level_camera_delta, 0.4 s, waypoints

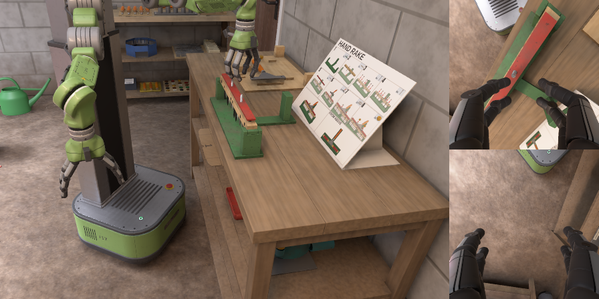R -335 613 774, 0 100 0, 90 0 43, 126, tips 18 -74 147, 18 74 147, -18 74 147, -18 -74 147. L 76 436 1168, 1 100 -1, 72 0 70, 45, tips 18 30 146, 18 -30 146, -18 -30 146, -18 30 146. Base. Camera 1399, 2 54 84, 100 -4 0

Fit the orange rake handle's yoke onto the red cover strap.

R500500500500500500500i500500500m500500500 L528500599500431501501t500500500i500500500m500500499r500500500 B500500500
